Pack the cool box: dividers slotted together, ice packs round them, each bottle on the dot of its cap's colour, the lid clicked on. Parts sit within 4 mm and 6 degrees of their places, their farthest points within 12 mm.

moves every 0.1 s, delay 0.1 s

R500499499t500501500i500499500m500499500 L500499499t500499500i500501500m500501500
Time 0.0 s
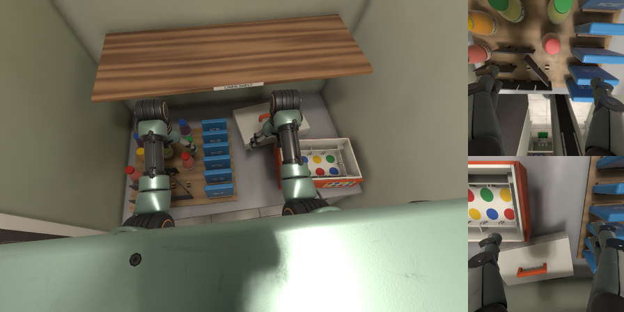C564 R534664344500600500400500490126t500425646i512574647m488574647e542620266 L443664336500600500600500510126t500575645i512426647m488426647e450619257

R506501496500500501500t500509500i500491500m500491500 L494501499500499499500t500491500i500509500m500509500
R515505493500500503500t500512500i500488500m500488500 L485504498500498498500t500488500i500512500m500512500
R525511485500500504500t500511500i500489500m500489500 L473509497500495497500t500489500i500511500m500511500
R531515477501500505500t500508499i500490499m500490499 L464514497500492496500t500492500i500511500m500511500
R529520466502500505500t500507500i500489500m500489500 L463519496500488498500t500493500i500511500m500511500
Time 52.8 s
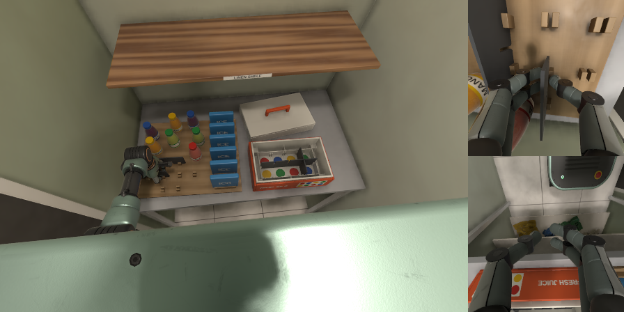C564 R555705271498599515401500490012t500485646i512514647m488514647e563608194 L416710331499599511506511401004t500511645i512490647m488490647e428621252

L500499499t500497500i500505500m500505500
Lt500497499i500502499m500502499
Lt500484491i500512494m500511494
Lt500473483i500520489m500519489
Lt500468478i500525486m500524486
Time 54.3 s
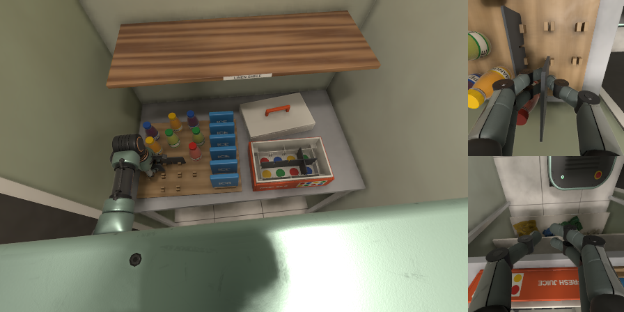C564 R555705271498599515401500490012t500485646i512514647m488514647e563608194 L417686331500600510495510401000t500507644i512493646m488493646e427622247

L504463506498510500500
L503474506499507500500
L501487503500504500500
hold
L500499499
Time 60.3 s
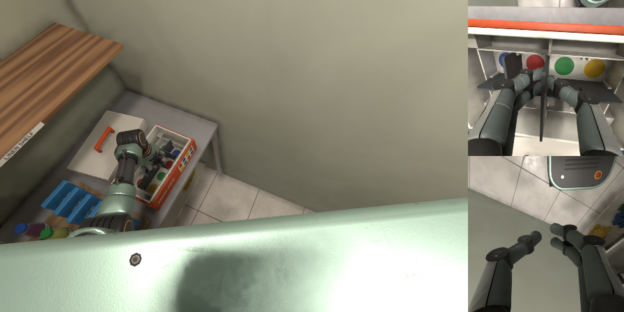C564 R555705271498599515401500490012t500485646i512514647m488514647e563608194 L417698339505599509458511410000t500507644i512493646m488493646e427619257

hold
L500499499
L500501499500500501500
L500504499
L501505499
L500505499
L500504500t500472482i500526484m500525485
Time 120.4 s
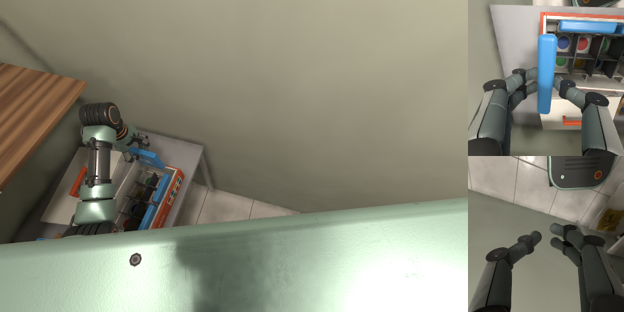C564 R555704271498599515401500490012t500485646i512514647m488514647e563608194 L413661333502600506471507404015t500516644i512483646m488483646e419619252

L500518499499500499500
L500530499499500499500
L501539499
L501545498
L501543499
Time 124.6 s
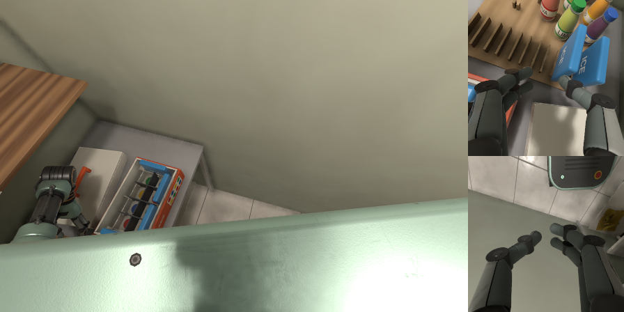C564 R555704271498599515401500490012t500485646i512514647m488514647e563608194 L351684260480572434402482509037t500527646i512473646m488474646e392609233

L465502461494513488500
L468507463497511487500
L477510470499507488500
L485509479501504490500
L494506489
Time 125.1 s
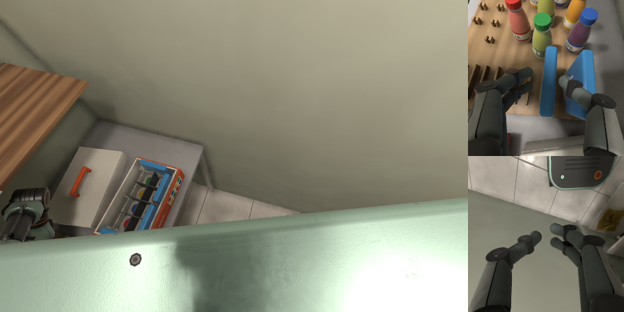C564 R555704271498599515401500490012t500485646i512514647m488514647e563608194 L337688244485572433403504526037t500527646i512473646m488474646e385604229

hold
hold
hold
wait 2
L501499501
hold
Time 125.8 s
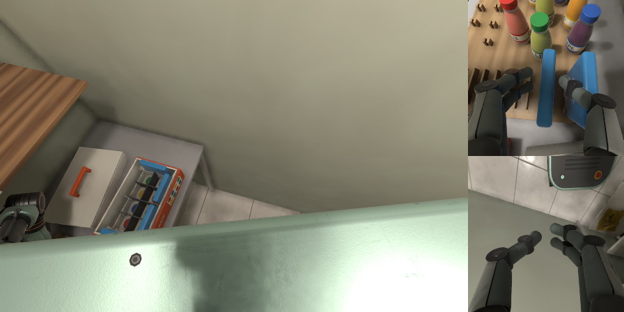C564 R555704271498599515401500490012t500485646i512514647m488514647e563608194 L336689243485573433404504526037t500527646i512473646m488474646e385603229

L502499501
hold
L501499500
hold
L500501500t500497499i500502500m500501500
L499506501t500490497i500507498m500506499
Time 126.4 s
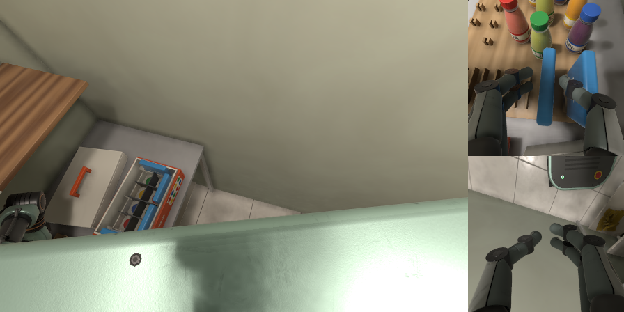C564 R555704271498599515401500490012t500485646i512514647m488514647e563608194 L336689243485573433404504526036t500527646i512474646m488474646e385603229

L500509501t500496499i500502500m500502500
L501509501t500489497i500508498m500508498
L501506500t500504502i500498501m500499501
L501502500i500498501
L501499499500500500500t500507502
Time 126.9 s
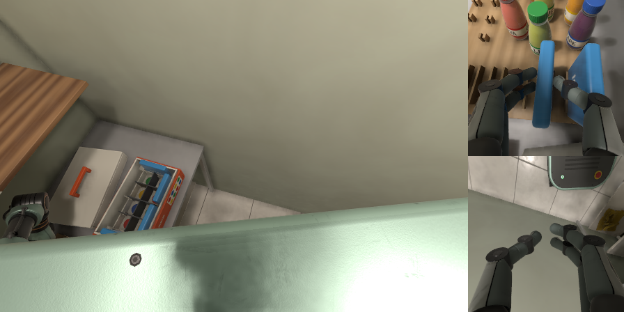C564 R555704271498599515401500490012t500485646i512514647m488514647e563608194 L335693244485573433404504526027t500522645i512478646m488477646e387605233

hold
hold
hold
hold
L500498500
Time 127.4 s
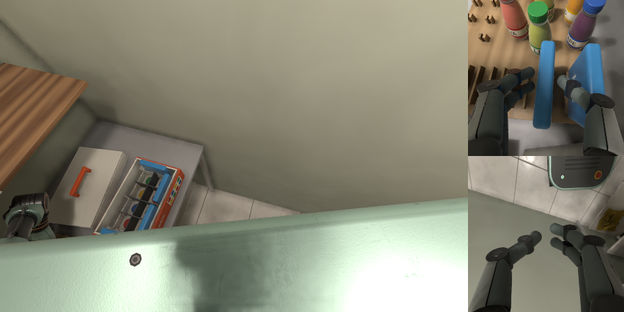C564 R555704271498599515401500490012t500485646i512514647m488514647e563608194 L336693244485573433404505526032t500525645i512476647m488476647e387605233

hold
hold
hold
L501500500t500498500i500502500m500502500
Lt500490500i500510500m500510500
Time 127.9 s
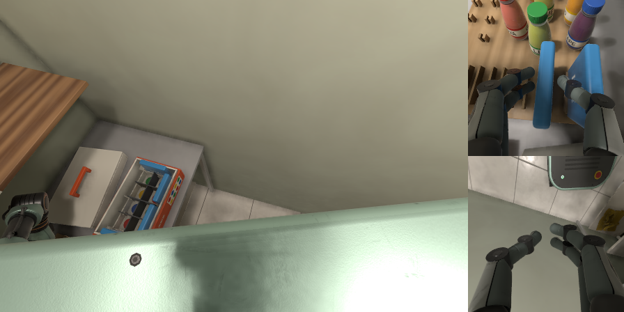C564 R555704271498599515401500490012t500485646i512514647m488514647e563608194 L335693244485573433404505526032t500525645i512476647m488476647e387605233

L501500500t500496499i500503499m500503499
Lt500485494i500512496m500512496
Lt500495500i500505500m500505500
Lt500499500i500501500m500501500
Lt500487495i500510497m500510497
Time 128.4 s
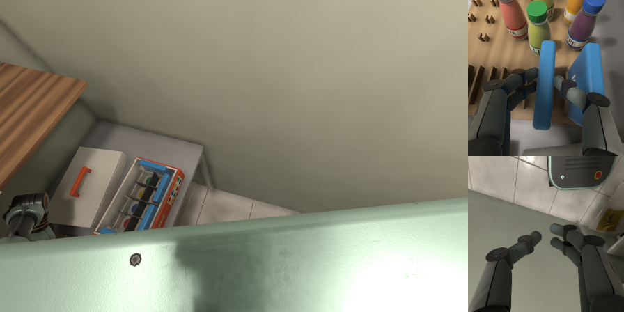C564 R555704271498599515401500490012t500485646i512514647m488514647e563608194 L335693244485573433404505526019t500518645i512482647m488482647e387605234

L501498499t500474486i500520491m500520491
L501493499t500469482i500524488m500524488
L501486500t500471484
L501481500t500470483i500525488m500525488
L503482500i500525489m500525489
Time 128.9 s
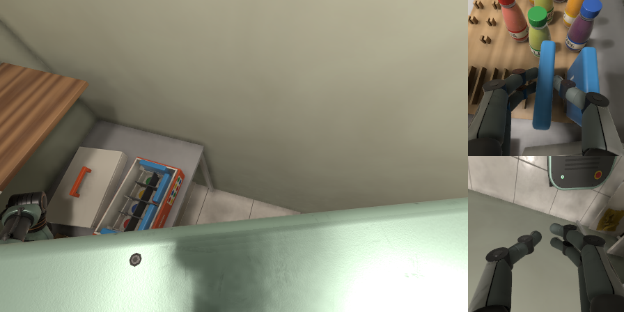C564 R555704271498599515401500490012t500485646i512514647m488514647e563608194 L336689244485573433404505526015t500516644i512483646m488483646e386604230

L510485499499501501500
L520488498498503503500
L530484497498506505500
L536475497499507506500
L535464498500507505500
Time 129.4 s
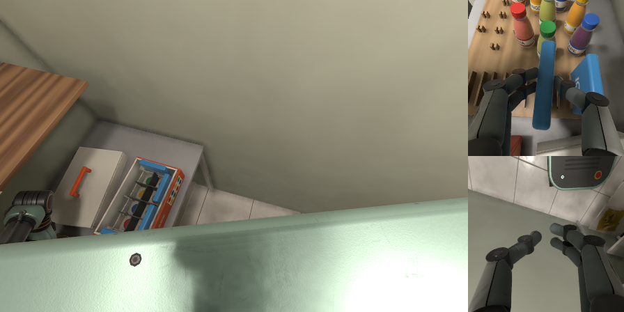C564 R555704271498599515401500490012t500485646i512514647m488514647e563608194 L346681243476570433406499533015t500516644i512484646m488483646e384601217

L528458500502506503500
L518460502502504502500
L510469503501502501500
L504482503500501500500
hold
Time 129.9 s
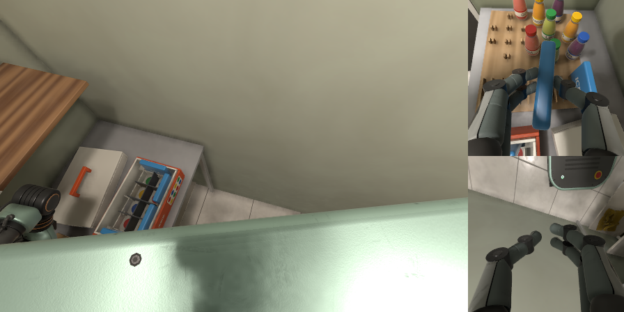C564 R555704271498599515401500490012t500485646i512514647m488514647e563608194 L354665244468571437409495540015t500516644i512483646m488483646e375587210

hold
hold
hold
hold
L501498500 B503498500
B511492500
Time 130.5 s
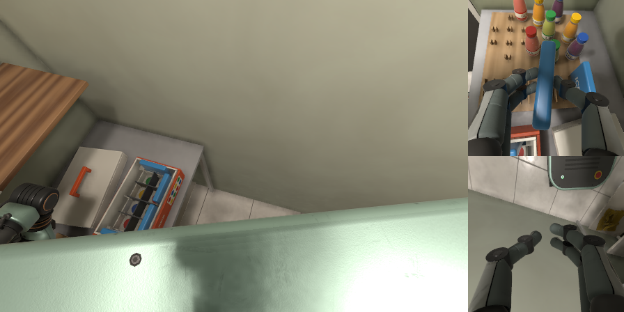C564 R555704271498599515401500490012t500485646i512514647m488514647e563608194 L354665244469571437408495540015t500516644i512484646m488483646e375587210

B523483500
B534475500
B543468500
Lt500471484i500525488m500525488 B549463500
B551462500
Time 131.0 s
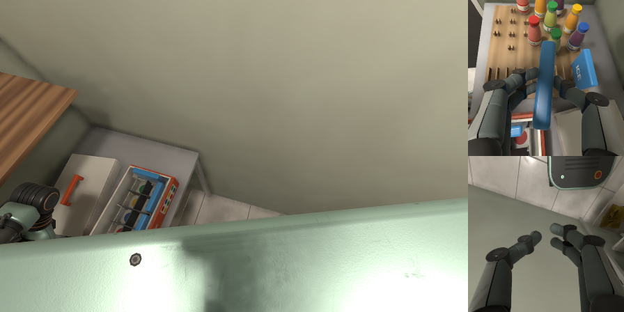C564 R556704272498599515401500490012t500485646i512514647m488514647e566608199 L355665245469571437408495540015t500516644i512484646m488483646e378587214

B550463499
B547465499
B538471500
B529478500
B518487500
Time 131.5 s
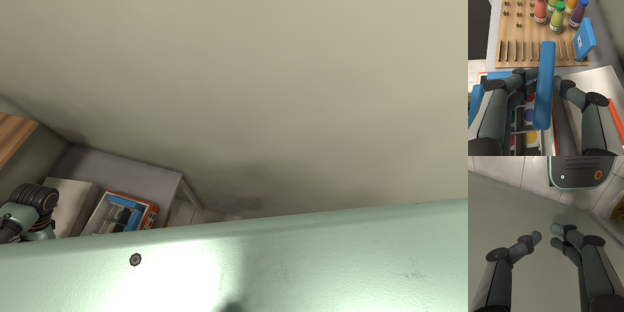C564 R555705270498599514401500490012t500485646i512514647m488514647e563607194 L354664243469571437408495540015t500516644i512484646m488483646e375586210

hold
hold
hold
hold
hold
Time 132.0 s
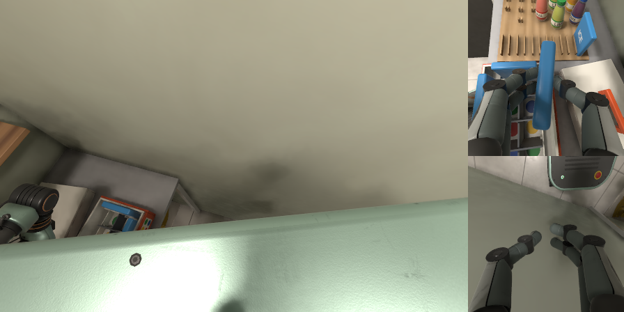C564 R555704272498599515401500490012t500485646i512514647m488514647e564608195 L354665244469571437408495540015t500516644i512484646m488483646e375587211

hold
hold
hold
hold
hold
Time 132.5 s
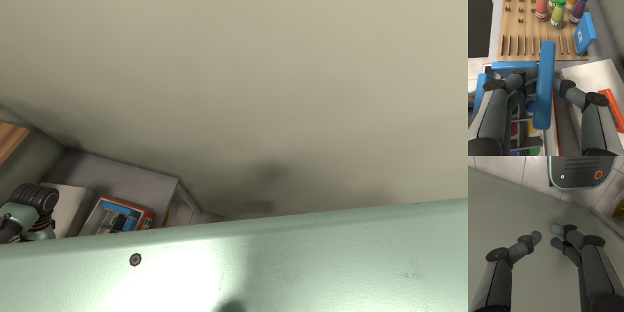C564 R555705271498599515401500490012t500485646i512514647m488514647e563608194 L354665244469571437408495540015t500516644i512484646m488483646e374587210

L500498500500498498500
L499496502500496496500
L497494504500493494500
L496493505500491494500
L496494504500491496500
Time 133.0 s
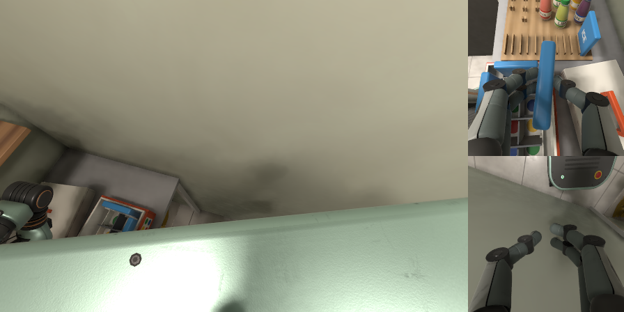C564 R555704271498599515401500490012t500485646i512514647m488514647e563608194 L353664245478573435406501533015t500516644i512484646m488483646e372584213

L497495503500492497500
hold
L500497500500498500500
hold
hold
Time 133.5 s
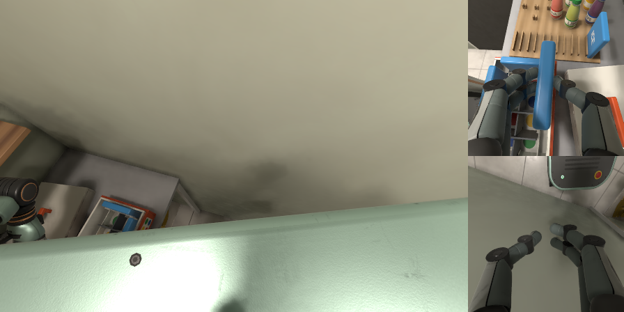C564 R555704271498599515401500490012t500485646i512514647m488514647e563608194 L352663246487573433403504524015t500516644i512484646m488483646e371583215

L501508500501499500500
L500519499501499499500
L501532499501499499500
L501540500
L502544500
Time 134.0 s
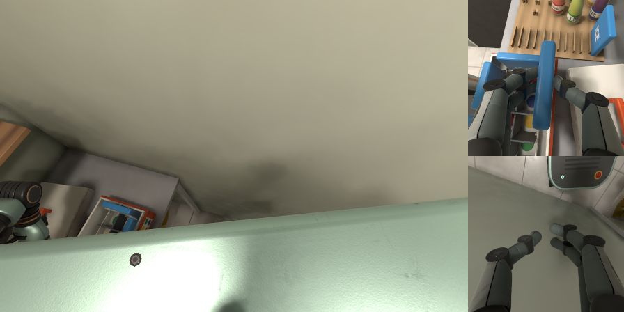C564 R555704271498599515401500490012t500485646i512514647m488514647e563608194 L352672245489574434403505523015t500516644i512484646m488483646e379595216

L502543500
L502535500
L502525501
L501515500
L501509500
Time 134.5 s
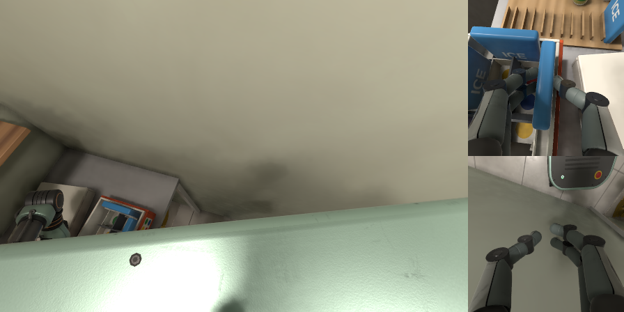C564 R555704271498599515401500490012t500485646i512514647m488514647e563608194 L352691245489574434403505523015t500516644i512484646m488483646e389606223

hold
L501500500
hold
hold
Lt500485494i500514495m500514495
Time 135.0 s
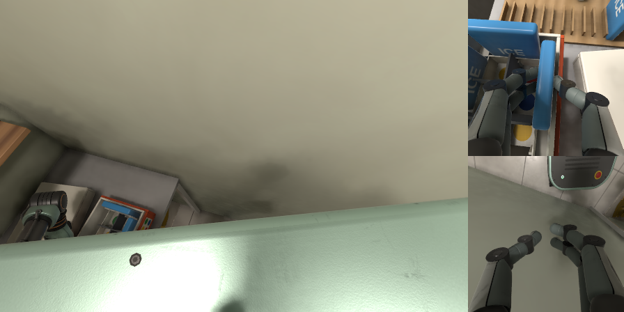C564 R555705271498599515401500490012t500485646i512514647m488514647e563608194 L352692245488574434403505523016t500516644i512484646m488483646e389607224

Lt500499500i500501500m500501500
Lt500501500i500499500m500499500
L500498499t500502500i500497500m500497500
L500493499t500503500i500497500m500497500
L500485499t500507500i500493500m500493500
L500474500500501501500t500508500i500493500m500493500
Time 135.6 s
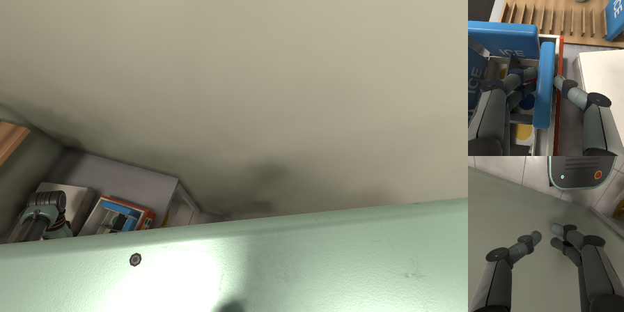C564 R555704271498599515401500490012t500485646i512514647m488514647e563608194 L352690245488574434403505523025t500521645i512479646m488479646e388605222

L500464501500503502500
L498456503500507504500t500503501
L496451504500511506500
L495454505500513507500
L495461505500513507500t500501500
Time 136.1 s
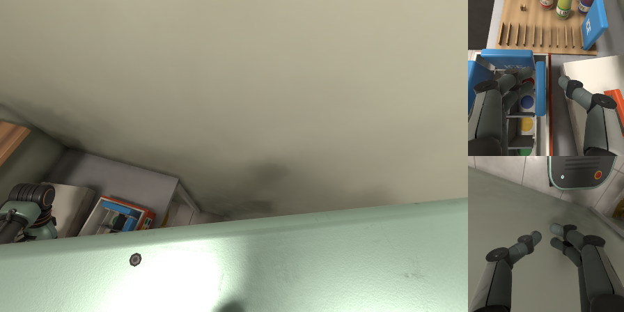C564 R555704271498599515401500490012t500485646i512514647m488514647e563608194 L349669247472573438407497537036t500527645i512474646m488473646e377591213

L496471504500511506500
L497478504499508505500
L499488502499504502500
hold
L501499500500500500500
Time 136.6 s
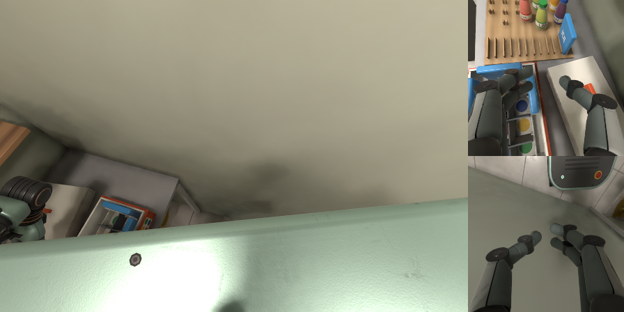C564 R555704271498599515401500490012t500485646i512514647m488514647e563608194 L347660249461571441413491548037t500528645i512473646m488473646e371582212

hold
B500500501
B499503510
B496509526
B492515545
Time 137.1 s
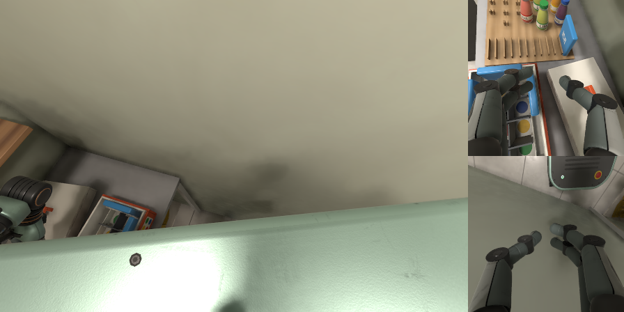C564 R554705271498599515401499490012t500485646i512514647m488514647e562608193 L347659248460570441413491548037t500528645i512473646m488473646e370582211

B490520559
B489522566
B489522566
B490519558
B492514544
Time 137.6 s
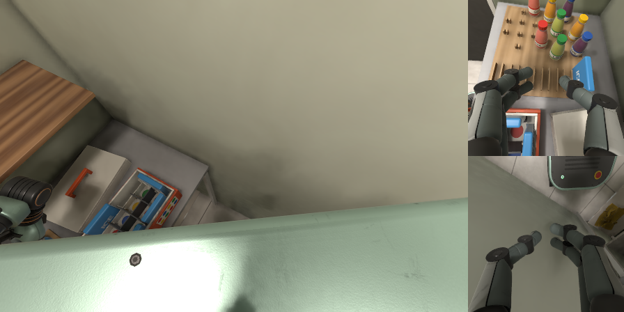C564 R556704272499599515401500490012t500485646i512514647m488514647e565608195 L348660249461571441413492548037t500528645i512473646m488473646e373582213

B495509528
hold
hold
hold
hold
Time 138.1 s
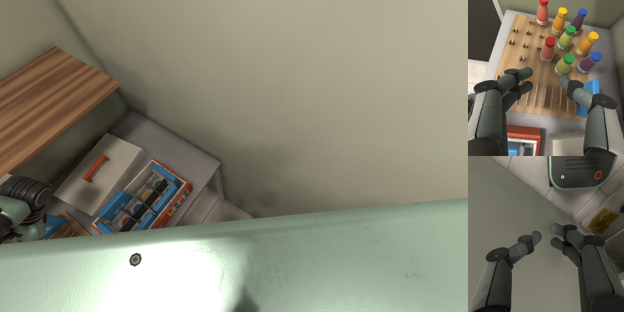C564 R555705271498599515401500490012t500485646i512514647m488514647e563608194 L348659249460571441413491548037t500528645i512473646m488473646e371582212

hold
hold
hold
hold
hold
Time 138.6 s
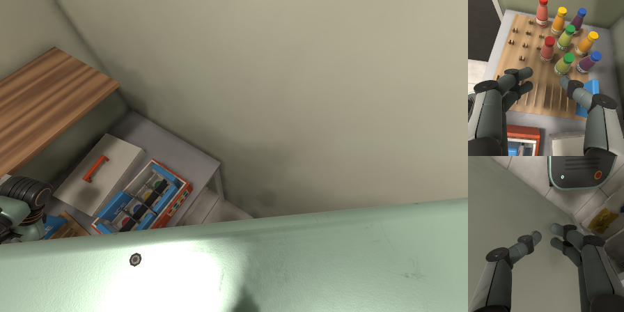C564 R555704271498599515401500490012t500485646i512514647m488514647e563608194 L348660249461571441413491548037t500528645i512473646m488473646e372582213

hold
R501503500 L501502500
R501508500e500508500 L501508500e500508500
R501515500e500516499 L501514500e499515500
R501521500e500522500 L501520500e499521500
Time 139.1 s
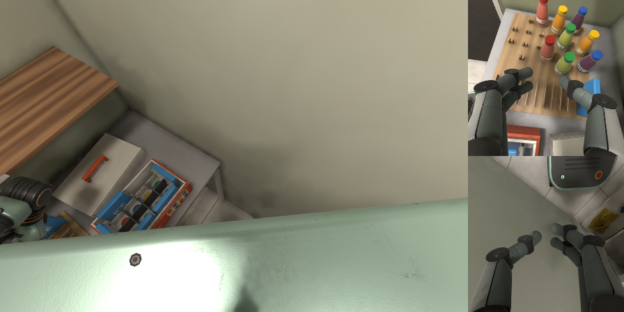C564 R555705272498599515401500490012t500485646i512514647m488514647e563608194 L348660249461571441413491548037t500528645i512473646m488473646e372583212

R501525500e499523501 L501524500e503527499
R501528500e499524502 L501527500e505530499
R501524500e499522501 L501524500e503526499
R500521500e500521500 L501521500e501522500
R500519500e500521499 L501519500e499519500
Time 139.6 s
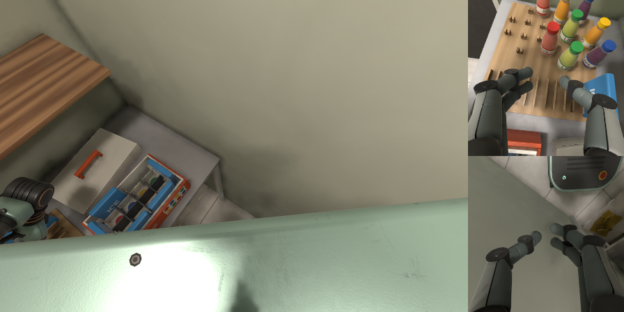C564 R555706271498599515401500490012t500485646i512514647m488514647e563608195 L347662249461571441413491548037t500528645i512473646m488473646e373585212

R501520500e500521499 L501519500e499519500
R501521499e500521500 L501520499e499521500
R501521500e500521500 L501520499e500521500
R501521500e500521500 L501520500e500521500
R501521500e500522500 L501520500e499521500
